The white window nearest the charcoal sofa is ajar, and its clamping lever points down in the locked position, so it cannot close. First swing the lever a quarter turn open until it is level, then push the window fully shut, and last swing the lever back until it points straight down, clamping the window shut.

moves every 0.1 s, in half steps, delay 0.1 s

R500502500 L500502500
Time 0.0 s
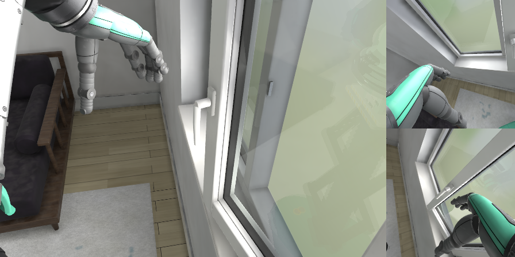C538 R478559349500600499557501582096t515488623i521606624m504606625r487607622l472604602e463565263 L431544410500600500443500418096t515512623i521394624m504394625r487393622l472396602e343534412

Rm500498500
Ri498500500m500481499r500489501l500498501
Ri496500500m500456485r500458494l502476507
Ri495500500m502444462r502436467l506446496
Rm502457456r503448447l507438468
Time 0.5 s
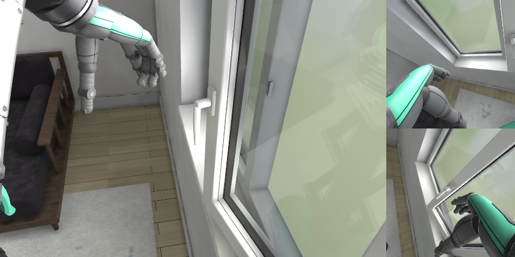C538 R478559349500600499557501582081t515488623i518606624m504562610r488564615l474579609e463565263 L431544410500600500443500418096t515512623i521394624m504394625r487393622l472396602e343534412

Ri498500500m502481468r502475456l504461454
Rl502488462
Rm500499494
Ri499499500m500500495r500501495l501500494
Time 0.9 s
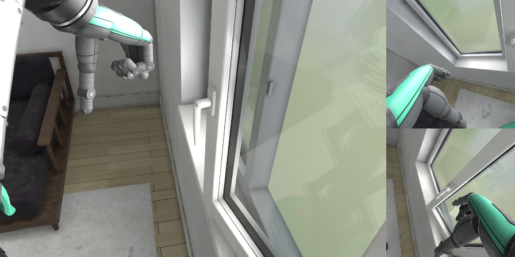C538 R478559349500600499557501582072t515488623i516605624m506543578r490539571l479539562e463565263 L431544410500600500443500418096t515512623i521394624m504394625r487393622l472396602e343534412

R498506501500500504500t500506501i499494501
R495510503502498511500t500511501i500489501l500500499
R492516505503496519500t500512501i500486501
R491520508504496526500t500513500i500487500
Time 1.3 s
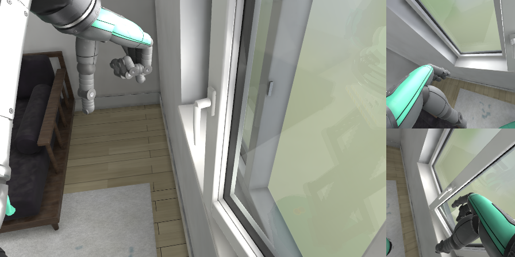C538 R477560350493600501556504583056t515498624i515594625m506544574r490540567l479539560e464566264 L431544410500600500443500418096t515512623i521394624m504394625r487393622l472396602e343534412

R488524510504496533500t500513500i500487500
R484526512505494537500t500513500i500489500
R481528515504494547500t500507500i500494500
R478530514504492554500t500505500i500496500
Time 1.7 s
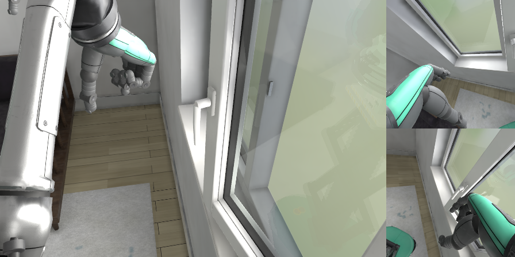C538 R472565352467594503551515585035t515512624i515580625m506544574r490540567l479539560e469571266 L431544410500600500443500418096t515512623i521394624m504394625r487393622l472396602e343534412

R476530515501492561500t500503500
R474532514498492568500t499500500
R472530516493490575500t500511499i501488499m500500498r500500498l500500499
R471528514492488581500t500501500i500499500m501500500r500500499l501500500
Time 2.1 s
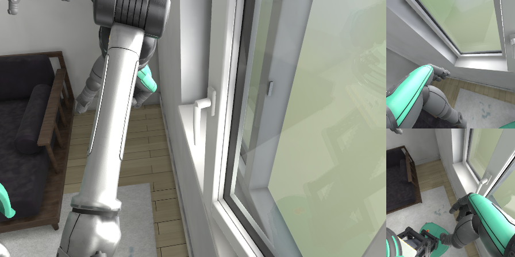C538 R465569355428569498533537587030t515515624i515576625m506544574r490540566l479539560e476581270 L431544410500600500443500418096t515512623i521394624m504394625r487393622l472396602e343534412

R474524512487488584500t501509499i501493499m500500499r500500499l500500499
R477522508484486583500t500496500i499506500m500500501r500500501l500500501
R481518507479482582500
R484516505478480581500i499506501
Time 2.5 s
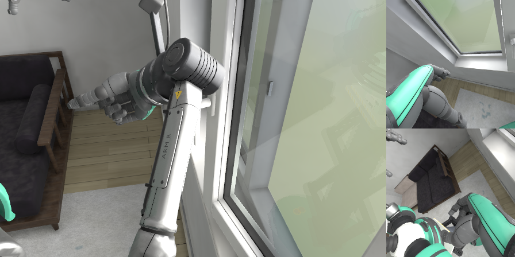C538 R460571357403516485496555583027t515517624i515576625m506543574r490540566l478539560e483599278 L431544410500600500443500418096t515512623i521394624m504394625r487393622l472396602e343534412

R489512505475476580500
R495512503472474579500
R502510503470470576500
R508512505471466573500
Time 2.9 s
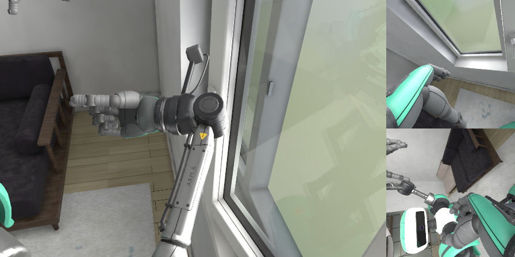C538 R459570357414459471451556567031t515515624i515579626m506543574r490540567l478539560e483611282 L431544410500600500443500418096t515512623i521394624m504394625r487393622l472396602e343534412

R513512506472462572500
R519512507472458572500e492558529
R524516508473452569500e491556530
R530518509474448567500
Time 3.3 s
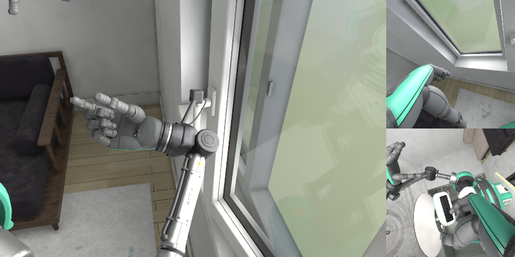C538 R464570358456418464412531536031t515515624i515579626m506543574r490540567l478539560e481623287 L431544410500600500443500418096t515512623i521394624m504394625r487393622l472396602e343534412

R534522512477446564500
R537524514479444563500
R540530517484440560500
R542536518488438560500
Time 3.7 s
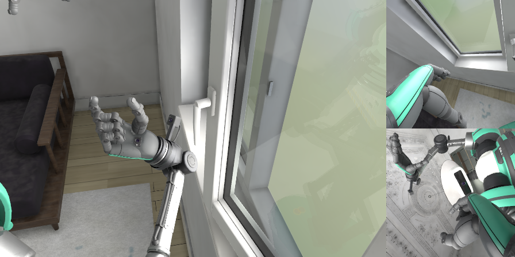C538 R474574361510405471401491496031t515515624i515579626m506543574r490540567l478539560e477635293 L431544410500600500443500418096t515512623i521394624m504394625r487393622l472396602e343534412

R543540520493436559500e477544527
R543544523496434557500e476538522
R543550527502432556500e467548526
R543554530507432555500e449560528
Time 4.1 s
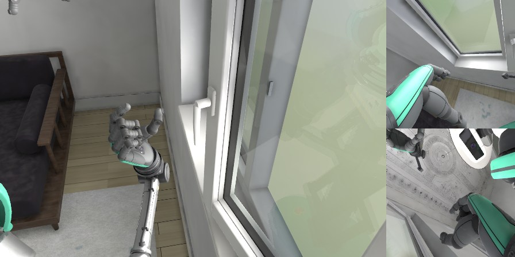C538 R485583367556418491424454454031t515515624i515579626m506543574r490540567l478539560e471644298 L431544410500600500443500418096t515512623i521394624m504394625r487393622l472396602e343534412

R539558532512432556500e442562528
R538560533517434556500
R533562533522438553500
R529560534524444549500
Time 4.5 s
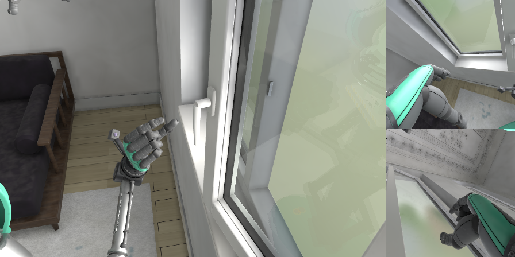C538 R494596375581444516475441423031t515515624i515579626m506543574r490540567l478539560e461655303 L431544410500600500443500418096t515512623i521394624m504394625r487393622l472396602e343534412

R523558533526448545500
R520554532527454542500
R517550530526458540500
R512548530526464538500e477514512
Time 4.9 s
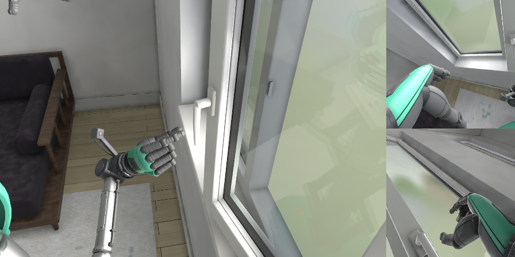C538 R499607382586465537519456412031t515515624i515579626m506543574r490540567l478539560e454659306 L431544410500600500443500418096t515512623i521394624m504394625r487393622l472396602e343534412

R508544528525468536500e480512513
R507540526525472532500
R505536523523476528500
R504532521521480525500
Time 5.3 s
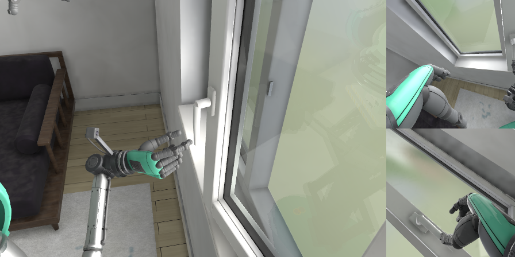C538 R500616388584476549545479413031t515515624i515579626m506543574r490540567l478539560e450662308 L431544410500600500443500418096t515512623i521394624m504394625r487393622l472396602e343534412

R502526518518484521500
R500522514515486519500
R500518512512488516500
R501514509510492512500
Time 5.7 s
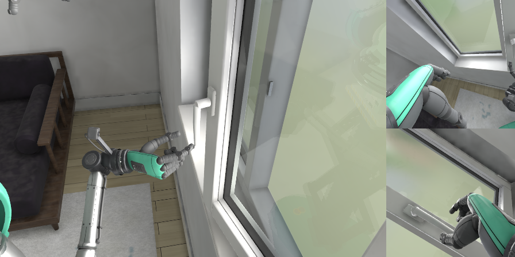C538 R500621392581481555556496417031t515515624i515579626m506543574r490540567l478539560e446663309 L431544410500600500443500418096t515512623i521394624m504394625r487393622l472396602e343534412

R500510504507496507500
R499506503502498503500
hold
hold
hold
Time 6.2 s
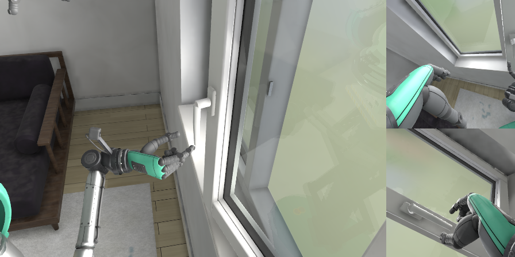C538 R500622393581483557557500418031t515515624i515579626m506543574r490540567l478539560e445664310 L431544410500600500443500418096t515512623i521394624m504394625r487393622l472396602e343534412

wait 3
R500504500
hold
hold
R502502499t500501501i500499500
R512500507t500505501i500494500
R523496514t500505500
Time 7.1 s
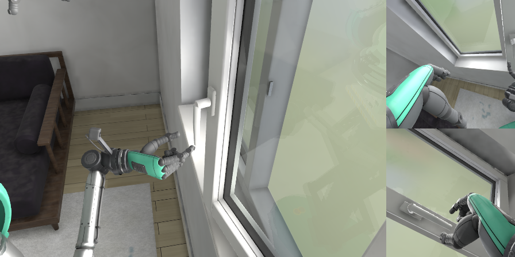C538 R501622393581483557557500418030t515516624i515578626m506543574r490540567l478539560e446664310 L431544410500600500443500418096t515512623i521394624m504394625r487393622l472396602e343534412

R535494521t500505500i500494500e521490522
R538494523t500505500i500494500
R535496521t500504500i500494500
R526498519t500504500i500494500
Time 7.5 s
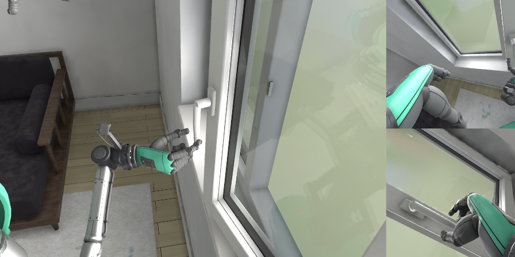C538 R507620397581482556557500418020t515522625i515571626m506543574r490540567l478539560e449662315 L431544410500600500443500418096t515512623i521394624m504394625r487393622l472396602e343534412

R517498513t500505500i500493500
R513498509t500505500i500494500
R508500505t500505500i501493500
Rt500505500i501493500
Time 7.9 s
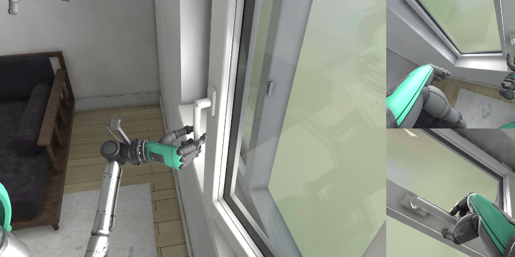C538 R511620400581482557557500418011t515527625i515563626m506543574r490540567l478539560e450661317 L431544410500600500443500418096t515512623i521394624m504394625r487393622l472396602e343534412

R501502502t500505500i501493500
Rt500505500i501493500
Rt500505500i501493500
Rt500505500i500498499
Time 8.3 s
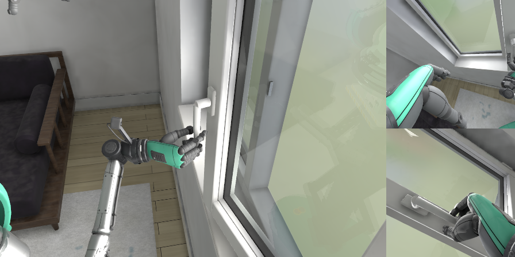C538 R511620400581483556557500418003t515533625i516558627m506543574r490540567l478539560e450661317 L431544410500600500443500418096t515512623i521394624m504394625r487393622l472396602e343534412

Rt500506500
R498502504t500506500
Rt500508497i502487496r500500499l501500499
Rt502523490i505470487m500500498r500500497l501500498
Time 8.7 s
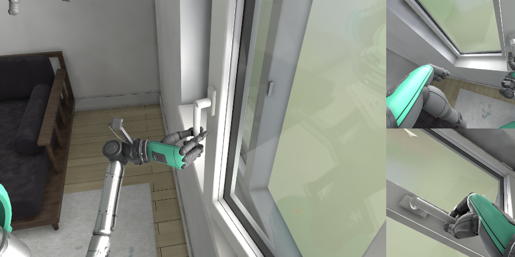C538 R512620399581483556557500418000t515537625i516557627m506544574r490540567l478539560e450661317 L432544410499600500443500418096t515512623i521394624m504394625r487393622l472396602e343534412

Rt505536480i509457476m500500497l501500497
Rt506540476i510456471m500500497r500500497
Ri509459473m500500497r500500497l501500497
Rt505537478i509461474m500500497r500500497
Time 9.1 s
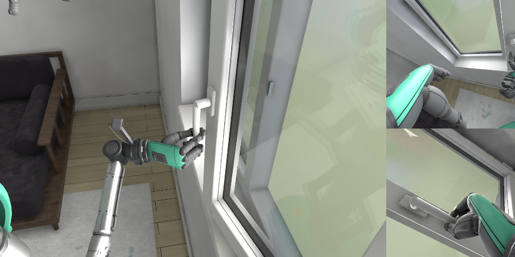C538 R512620399581483557557500418000t516540623i517550625m506544570r490540563l479539557e450661317 L431544410499600500443500418096t515512623i521394624m504394625r487393622l472396602e343534412

R495502503497500499500m500500497r500500497l501500498
R500502496490500495500i509460474m500500497r500500497l500500498
R505500485479500490500
R509498477470500486500m500500497r500501497l500500498
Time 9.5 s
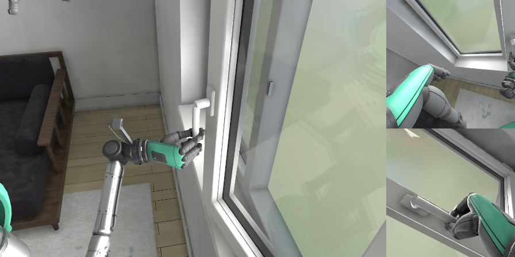C538 R512620399580484558558496418000t516540623i517551625m506544567r490540560l479539554e451661314 L431544410500600500443500418096t515512623i521394624m504394625r487393622l472396602e343534412

R515496467466500484500
R518490458462502481500i508463476m500500497r500501498l500501498e536476437
R523486450464502480500t503541477i508464475m500501498r500501498
R524482449464502480500
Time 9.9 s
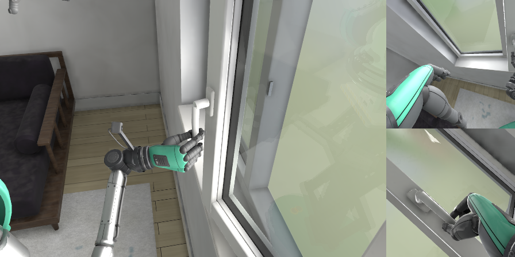C538 R513620396578490561556469423000t519536624i517547624m506544564r490541557l479540552e457658304 L431545412500600500443500418096t515512623i521394624m504394625r487393622l472396602e343534412

R523478450465502482500
R519474455464502480500r499502499l500501499
R516470459464502480500
R515468464464500480500 L498502494
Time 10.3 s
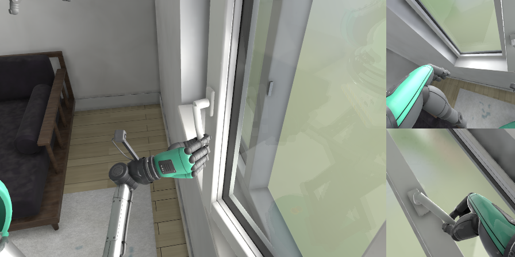C538 R516618390578497563551444434000t519535624i518546624m506545563r490542556l478541551e462651292 L431544411500600500443500418096t515512623i521394624m504394625r487393622l472396602e343534412

R515464464467500481500
R515460464467500481500e537434443
R512458466465500479500
R511456469464502480500
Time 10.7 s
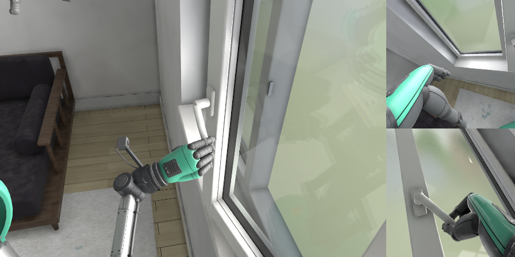C538 R519614385577504563543424451000t519535624i518545623m506545563r490543556l478541551e468640281 L431545411500600500443500418096t515512623i521394624m504394625r487393622l472396602e343534412

R509454473464502480500
R506452475464500480500
R505450478465500479500
R503450482467500481500
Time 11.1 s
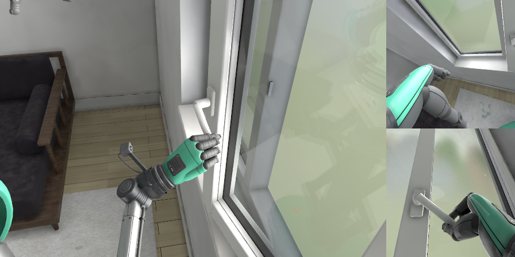C538 R521609382578511562533409474000t519535624i518545623m506545563r490543556l478541551e472625272 L432545411499600500443500418096t515512623i521394624m504394625r487393622l472396602e343534412

R499448487467500481500
R496448490464500480500
R496448493465500479500
R495450496469500482500
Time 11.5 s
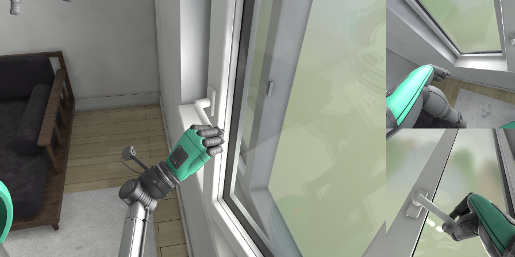C538 R522602379580516558522402497000t518535624i518545623m506545563r490543556l478541551e471618266 L432545410499600500443500418096t515512623i521394624m504394625r487393622l472396602e343534412

R492450498471498485500
R490458499478498488500
R490468499485500491500
R490476499491500494500
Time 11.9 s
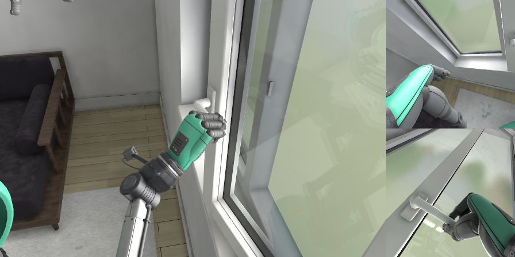C538 R522597379581519555512402516000t518534624i518544623m506545563r490543556l478541551e468618264 L432545410499600500443500418096t515512623i521394624m504394625r487393622l472396602e343534412

hold
hold
R502486506507504503500i507469477l500501500
R513492513513508506500
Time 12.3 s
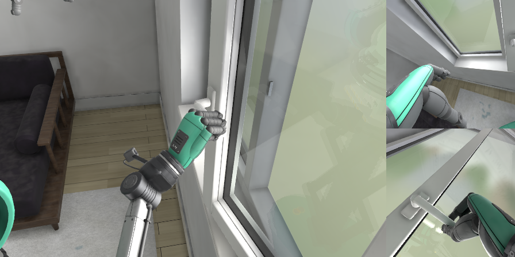C538 R522596379581519555511402518000t518532624i518543622m506545563r490543556l478541551e469618264 L432545410499600500443500418096t515512623i521394624m504394625r487393622l472396602e343534412

R528498522516512506500
R540504529516514506500
R549508528516516506500
R552510526514518508500e557328597
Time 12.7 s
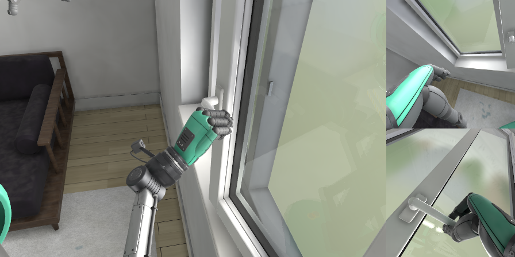C538 R528597382585516550516401506000t516534624i518544623m506545563r490543556l478542551e481600275 L431544409500600501443500418096t515512623i521394624m504394625r487393622l472396602e343534412

R552506526509518504500i508467476
R549506525504518502500 L495502503
R543506520502516503500t507541478i508465475
R534506516499514503500
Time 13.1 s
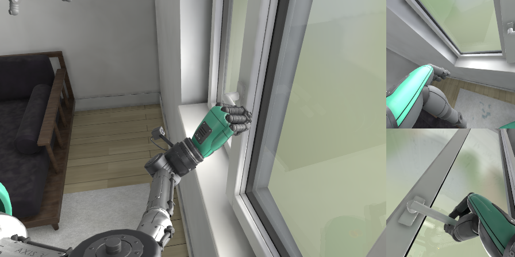C538 R539598386590515542518402497000t514536623i518546623m506545563r490543556l478542551e486580291 L431544410500600500443500418096t515512623i521394624m504394625r487393622l472396602e343534412

R525506513499510503500 L497502502
R518504510501508502500
R514506508501506502500t507540479i508463473
R512506507500506500500
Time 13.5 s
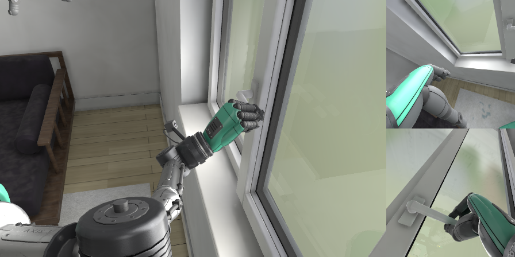C538 R544598388592515537518402495000t514537623i518546624m506545563r490543556l478542551e487578297 L431544409499600501443500418096t515512623i521394624m504394625r487393622l472396602e343534412

R512506507
R512506507499504503500
R513508509501506502500
R513508509
